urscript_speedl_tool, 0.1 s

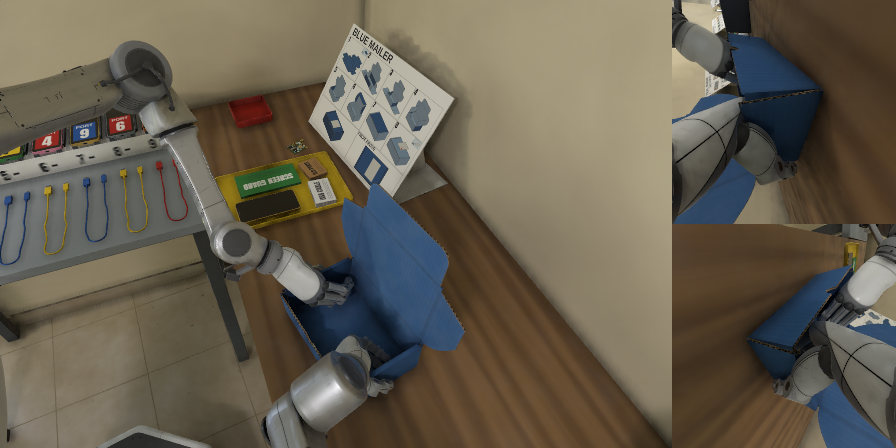R 77 767 338, 70 71 8, -43 33 84, 14, tips 16 35 133, 24 65 135, 7 65 134, -11 71 131. L -9 767 542, 61 60 52, -58 -11 81, 31, tips 14 -25 134, 25 -73 136, 6 -72 135, -11 -73 131. Base. Camera 795, 0 74 68, 100 1 0

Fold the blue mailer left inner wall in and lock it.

speedl(in_tool([-0.001, 0.002, 0.005, 0.00, 0.00, 0.00]), a=5) # right
rq_move(255) # right
set_thumb([0.000, 0.000, 0.000]) # right
set_index([0.000, 0.000, 0.000]) # right
set_middle([0.000, 0.000, 0.000]) # right
set_ring([0.000, 0.000, 0.000]) # right
speedl(in_tool([-0.060, 0.015, -0.032, 0.01, 0.13, 0.02]), a=5) # left
rq_move(180) # left
set_thumb([-0.002, -0.001, -0.009]) # left
set_index([0.000, 0.000, 0.000]) # left
set_middle([0.000, 0.000, 0.000]) # left
set_ring([0.000, 0.000, 0.000]) # left
set_base([0.000, 0.000, 0.00])
